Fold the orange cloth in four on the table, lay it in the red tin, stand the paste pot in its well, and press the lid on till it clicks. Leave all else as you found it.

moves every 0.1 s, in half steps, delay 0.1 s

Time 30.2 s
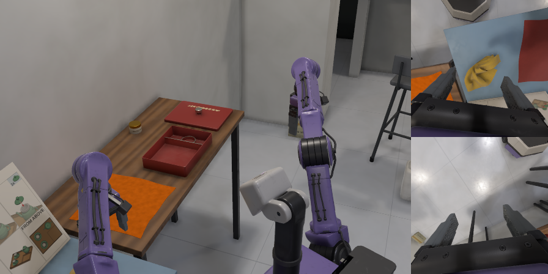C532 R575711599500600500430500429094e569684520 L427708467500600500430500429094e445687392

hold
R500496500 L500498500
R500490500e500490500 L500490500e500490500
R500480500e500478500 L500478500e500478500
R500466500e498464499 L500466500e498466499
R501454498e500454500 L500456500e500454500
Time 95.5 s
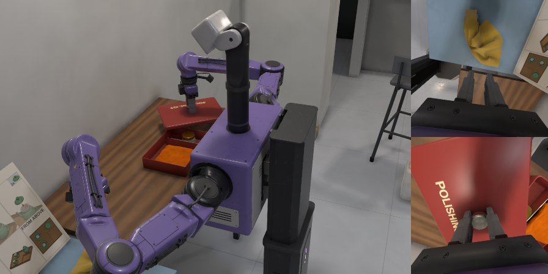C532 R473733676500600500533501406030e555685659 L414710491500600500408500538024e445678416

R477504403499450498500
R477504403497450499500
R477504403497450499500
R477504403498450501500
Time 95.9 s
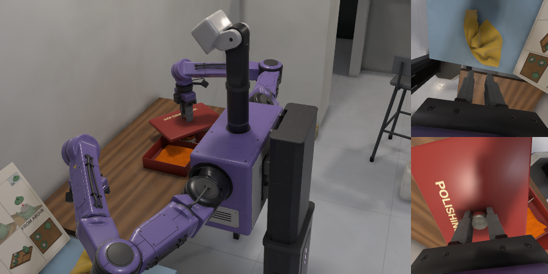C532 R469734660500600500559500420030e553683659 L414710491500600500408500538024e445678416

R477502403500452500500e473486508
R475502404500452500500
R476504406500452500500
R477504408498452501500
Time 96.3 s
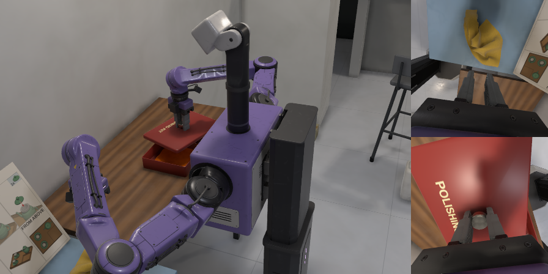C532 R465734644501600500580500440030e547679660 L414710490500600500408500538024e445678416

R480502417498456501500
R483502432498464501500
R489500456498478501500
hold
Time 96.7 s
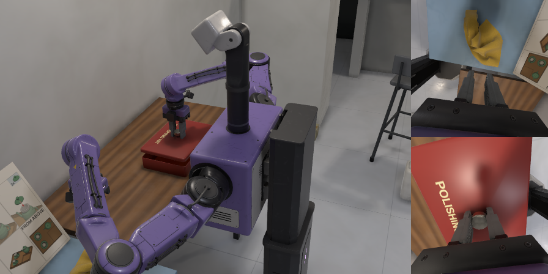C532 R462735632500600500591500459030e540676661 L414710490500600500408500538024e445678416

hold
hold
hold
hold
R500514500
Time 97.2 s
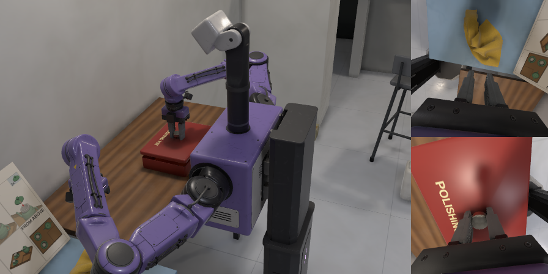C532 R462735631500600499592500460030e540676661 L414710491500600500408500538024e445678416

R499526498
R501534497
R499530498
R502526499
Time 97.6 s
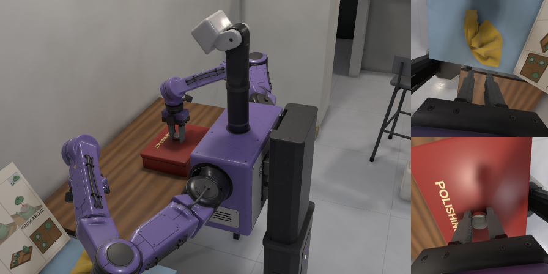C532 R462739631500600499591500460030e540676661 L414710491500600500408500538024e445678416

R500524500
R501522502
R500524500
hold
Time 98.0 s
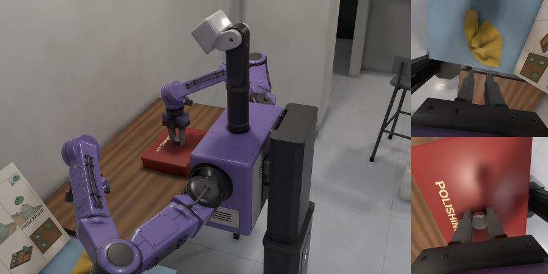C532 R462741631500600500592500460030e539677661 L414710490500600500408500538024e445678416

R500524500
hold
hold
R500514500
R500504500
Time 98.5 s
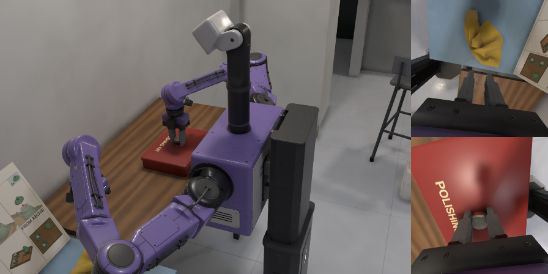C532 R462742631500600500592500460030e539677661 L415711490500600500408500538024e445678416

R500496500
R500488500
R500486500
hold
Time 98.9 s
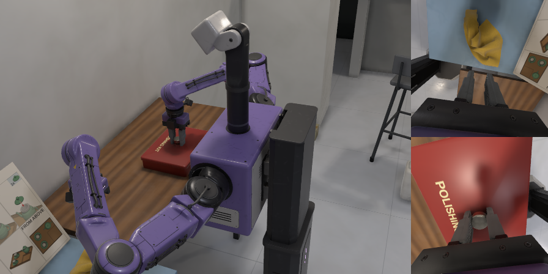C532 R461741631500600499591500460030e539677661 L414711491500600500407500538024e445679416

hold
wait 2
R500498500
R502502499
R502504499
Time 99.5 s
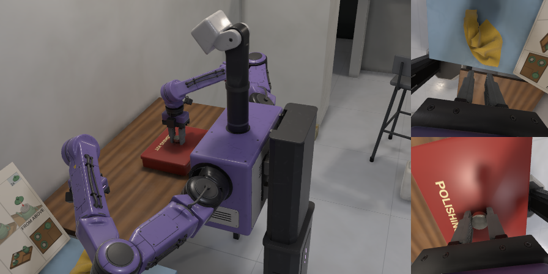C532 R461740631500600499591500460030e540676661 L414710491500600500408500538024e445678416

R502506499502500499527
R500504500
hold
hold
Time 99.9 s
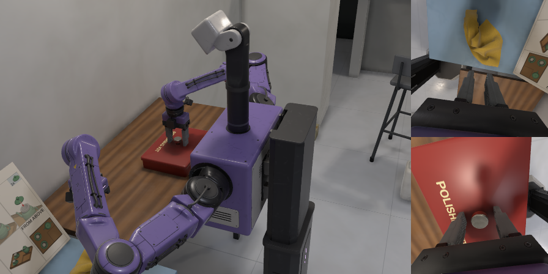C532 R462741631500600500591500460057e539676661 L414710490500600500408500538024e445678416

R500496500
R500474500
R502446499
R505422497
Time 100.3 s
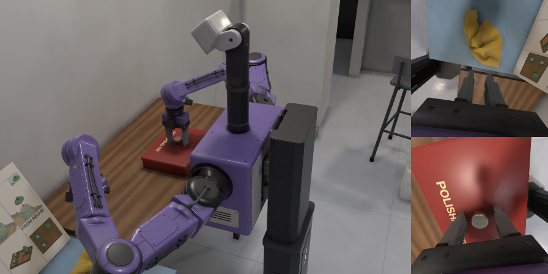C532 R462739631500600500591500460057e540676661 L414710491500600500408500538024e445678416

R513412495
R528408489
R542408481
R546420480
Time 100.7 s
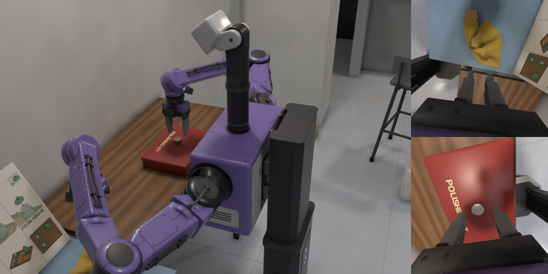C532 R464725630500600500591500460057e543673660 L414711490500600500408500538024e445678416

R542436481
R528462489
R513482495
hold
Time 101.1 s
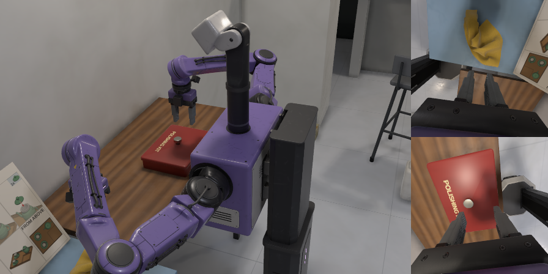C532 R471714627499600500591501460057e547673659 L414710490500600500408500538024e445678416

hold
hold
hold
hold
